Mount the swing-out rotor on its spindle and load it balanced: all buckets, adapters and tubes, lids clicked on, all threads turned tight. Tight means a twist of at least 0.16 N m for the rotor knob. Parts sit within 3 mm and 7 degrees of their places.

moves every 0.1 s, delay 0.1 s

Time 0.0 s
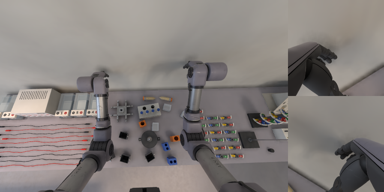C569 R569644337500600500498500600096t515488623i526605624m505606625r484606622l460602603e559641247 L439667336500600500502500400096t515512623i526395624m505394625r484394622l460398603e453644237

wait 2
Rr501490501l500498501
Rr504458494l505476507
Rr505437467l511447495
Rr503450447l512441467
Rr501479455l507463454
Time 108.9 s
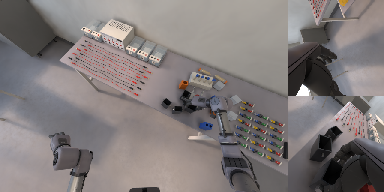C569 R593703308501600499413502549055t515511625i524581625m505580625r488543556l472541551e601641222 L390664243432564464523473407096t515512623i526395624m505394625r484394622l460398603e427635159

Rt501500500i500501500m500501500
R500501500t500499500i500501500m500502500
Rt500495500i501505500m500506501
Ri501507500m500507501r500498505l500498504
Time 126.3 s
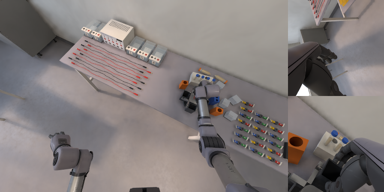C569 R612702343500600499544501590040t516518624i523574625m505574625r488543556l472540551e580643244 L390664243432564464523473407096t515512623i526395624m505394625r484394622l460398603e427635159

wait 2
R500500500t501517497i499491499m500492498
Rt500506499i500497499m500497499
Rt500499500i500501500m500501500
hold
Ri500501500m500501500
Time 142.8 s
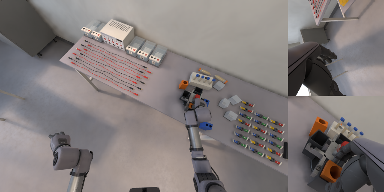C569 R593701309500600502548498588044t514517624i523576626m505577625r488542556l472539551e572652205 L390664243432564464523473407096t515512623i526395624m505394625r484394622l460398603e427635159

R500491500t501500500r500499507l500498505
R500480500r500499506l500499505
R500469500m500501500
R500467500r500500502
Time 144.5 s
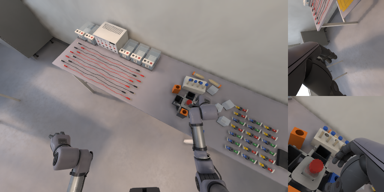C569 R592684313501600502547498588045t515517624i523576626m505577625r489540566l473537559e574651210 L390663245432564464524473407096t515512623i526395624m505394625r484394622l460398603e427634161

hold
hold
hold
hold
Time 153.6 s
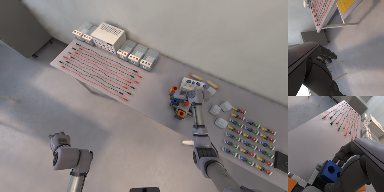C569 R561699319501600502412500548048t515515625i523578626m505578625r488542560l473539555e573647229 L389662238432564464524473407096t515512623i526395624m505394625r484394622l460398603e426633155

R501484503500505500500t500499500i500501500m500502500r500499504l500499503
R502480513500516500500t500497500i500503500m500504500
R503481523500529500500l500500501
R503487530500537501500
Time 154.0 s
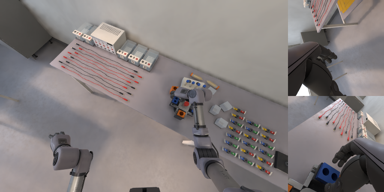C569 R562694321502600502418500557049t515515625i523579626m505579625r489540566l473538559e573647229 L389663238432564464524473407096t515512623i526395624m505394625r484394622l460398603e426633155

R503493532500540501500
R504497532500541501500
R503498532500541500500
R504499532500542500500
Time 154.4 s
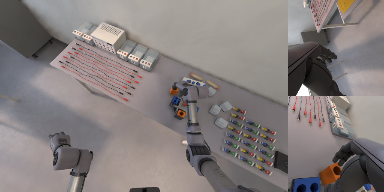C569 R563690334500600500459500591052t515513625i524581626m505581625r489540566l473538559e564647233 L389662239432564464524473407096t515512623i526395624m505394625r484394622l460398603e426633155

R503501531500540500500
R502508521500527500500
R501514511500513499500
R500512503
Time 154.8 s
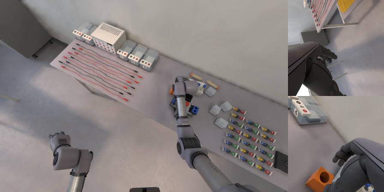C569 R564691345499600500510500599052t515513625i524581626m505581625r489540566l473538559e554644241 L389662239432564464524473407096t515512623i526395624m505394625r484394622l460398603e426633155

R500505500
hold
hold
hold
R500500500500501500500
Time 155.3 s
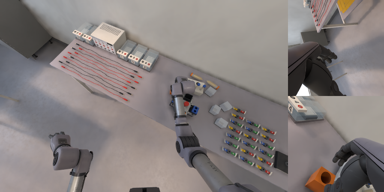C569 R564694346500600500514500599052t515513625i524581626m505581625r489540566l473538559e553644242 L389663238432564464524473407096t515512623i526395624m505394625r484394622l460398603e426633155

R500503500
R500508500
R500515500
R500522500
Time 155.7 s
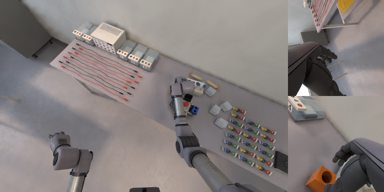C569 R564696346500600500515500599052t515513625i524581626m505581625r489540566l473538559e553644242 L389662238432564464524473407096t515512623i526395624m505394625r484394622l460398603e426633155

R500523500501500500500
R500519500
R500512500t500504500i500497500m500497500
Rt500506500i500495500m500495500
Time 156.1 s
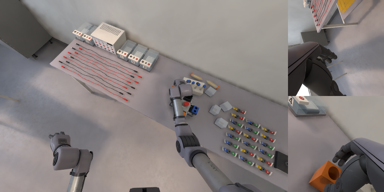C569 R564704346500600500514500599052t515513625i524580626m505581625r489540566l473538559e553644242 L389662238432564464524473407096t515512623i526395624m505394625r484394622l460398603e426633155

Ri500495500
Rt500505500i499495500m500495500
R500500500t500504500i499494500m500495500
Rt500504500i499494500m500495500
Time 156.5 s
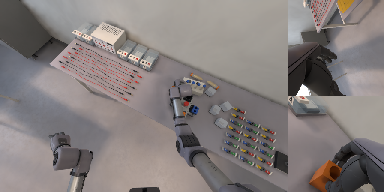C569 R564705346500600501514499599039t515520625i523574626m505575625r489540566l473538559e553644242 L389663238432564464524473407096t515512623i526395624m505394625r484394622l460398603e426633155

Rt500499500i499494500m500495500
Rt500501499i500498499m500500501
Rt501509498i500497499m500498499r500500499l500500499
Rt501517497i500495499m500495498r500500497l500500497
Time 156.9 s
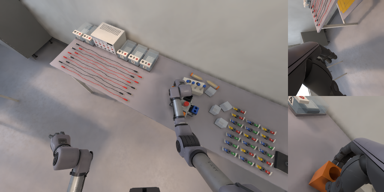C569 R564705346500600500514499599037t515519624i523570625m505571626r489540566l473538559e553644242 L389663238432564464524473407096t515512623i526395624m505394625r484394622l460398603e426633155

Rt501519496i499492498m500493497
Ri499491498r500500497l500500498
R500495500t502517496i499489497m500491497r500500497l500500498
R501486500i499490498m500492498l500500498
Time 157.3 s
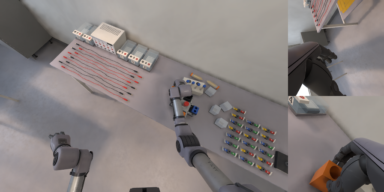C569 R564705346500600500514500599034t514522624i523571625m505571625r489540562l473538556e553644242 L389662238432564464524473407096t515512623i526395624m505394625r484394622l460398603e426633155

R503471498500501500500r500500497l500500498
R507454495500503500500
R515442488500506500500r500501497l500501498
R524441481500510500500
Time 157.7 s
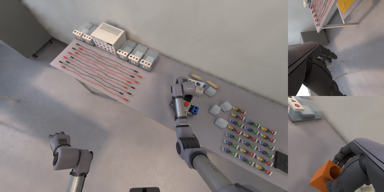C569 R566691345500600501517499598034t515522624i523571625m505571625r489540559l473538554e553645240 L389662238432564464524473407096t515512623i526395624m505394625r484394622l460398603e426633155

R532443474499514500500
R537449469499516500500r500501499l500501498
R538468469500516500500
R535500472500515500500
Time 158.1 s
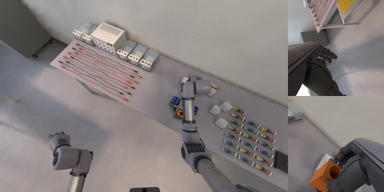C569 R579669334500600501536499593034t515522624i523571625m505571625r488542557l472539552e560647235 L389662239432564464524473407096t515512623i526395624m505394625r484394622l460398603e426633155

R525523480499511500500
R512528490499506500500
R503518498
R500508500
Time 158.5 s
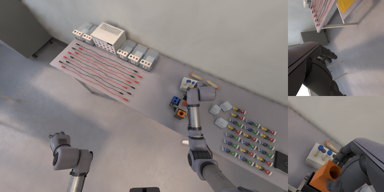C569 R588676327500600501548499588034t515522624i523571625m505571625r488542556l472540551e567648227 L389662238432564464524473407096t515512623i526395624m505394625r484394622l460398603e426633155

R500502500
hold
hold
R499503501
R499507502501500500500
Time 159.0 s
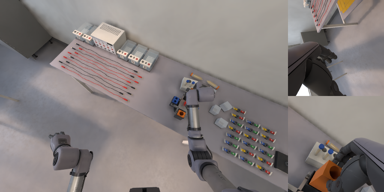C569 R588677327500600501548499588034t515522624i523571625m505571625r488542556l472540551e567649226 L389662238432564464524473407096t515512623i526395624m505394625r484394622l460398603e426633155

R499511501
R499515500
R499524500
R499532500
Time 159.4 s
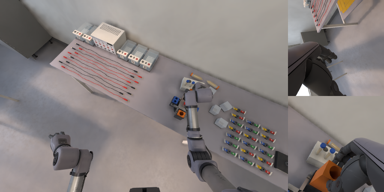C569 R588682327500600502548499588034t515522624i523571625m505571625r488542556l472540551e566649226 L389663238432564464524473407096t515512623i526395624m505394625r484394622l460398603e426633155

R500534500
R500530500500499500500
R500523500
R499515500
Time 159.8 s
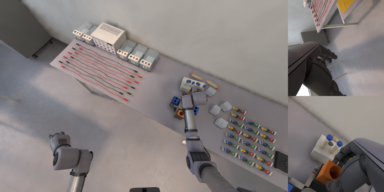C569 R587695328500600501548499588034t515522624i523571625m505571625r488542556l472540551e565649225 L389662238432564464524473407096t515512623i526395624m505394625r484394622l460398603e426633155

R499507500
hold
R500502499
hold
Rt502513497i499492498m500494498r500501499l500501500
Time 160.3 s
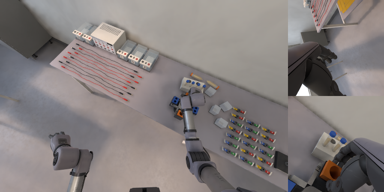C569 R587699328500600502547498588034t515522624i523571625m505571625r488542556l472540551e565649224 L389663239432564464524473407096t515512623i526395624m505394625r484394622l460398603e426633155

Rt501504500i500497500m500498500r500501500
Rt500499500i500501500m500501500r500499500l500499500
Rr500499501l500499500
Ri500501500m500502500
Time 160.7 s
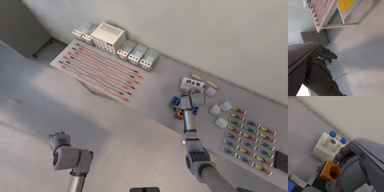C569 R587699328500600502547498588036t515520624i523572626m505572625r488542556l472540551e565649224 L389663239432564464524473407096t515512623i526395624m505394625r484394622l460398603e426633155

Rt500500499i500501500
Rt500497500i500503500m500503500
Rt500496500i500504500m500504500
Ri500504499
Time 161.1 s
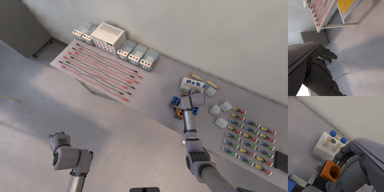C569 R587699327500600501547499588041t515518624i523574626m505575625r488542557l472539551e565649224 L389663238432564464524473407096t515512623i526395624m505394625r484394622l460398603e426633155

Rt500499500i500502500m500501500
R500499500r500499503l500499503
R500494501r500499505l500499504
R502487503r500499506l500499506
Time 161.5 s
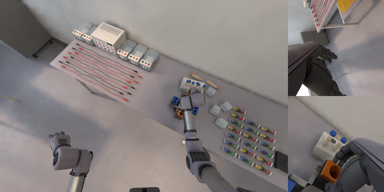C569 R587699327500600501547499588045t515516624i523577626m505577625r488541559l473539553e565649224 L389662238432564464524473407096t515512623i526395624m505394625r484394622l460398603e426633155

R510479511500498500500r500499505l500499505
R520474521500496500500t500502500i500498499m500499500r500499504l500499504
R531478532500494500500t500505500i499494499m500496500r500500503
R537485540499493500500i500495500m500496500
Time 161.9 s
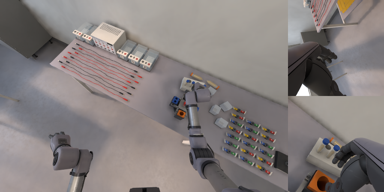C569 R593690333500600501544499590043t515517624i523576625m505576625r489540565l473537559e569648229 L389662238432564464524473407096t515512623i526395624m505394625r484394622l460398603e426633155

R537490540499493500500t500500501i500501500m500501500
R533491536500493500500t501505500i500499500m500498500r500500499
R524494525500495500500t500501500i500499500m500499500r500499500
R514496515500497500500t500503499i500499500m500499500r500499500
